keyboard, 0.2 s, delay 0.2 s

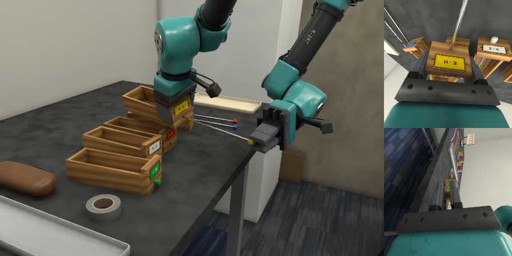R 152 287 667, -67 27 -70, -17 -96 -21, 12. L -32 268 818, 0 94 35, -65 27 -71, 70. Camera 1163, 1 36 93, 100 -3 0

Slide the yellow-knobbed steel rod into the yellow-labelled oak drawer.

R> a18 r1 w15 x12 L> x10
